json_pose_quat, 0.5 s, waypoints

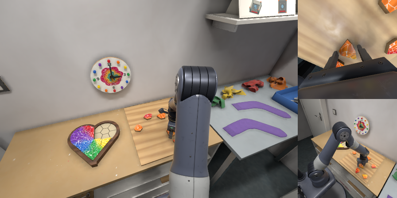R 461 -182 30, -1 0 -100, 79 -61 -1, 63. Base. Camera 22 124 710, 73 -26 -63, -34 -94 0
{"arm": {"position": [0.461, -0.182, 0.030], "rotation": [0.002, -0.898, -0.440, 0.003], "gripper": 0.063}, "base": [0.000, 0.000, 0.000]}

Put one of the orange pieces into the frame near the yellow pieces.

{"arm": {"position": [0.461, -0.181, 0.031], "gripper": 0.018}}
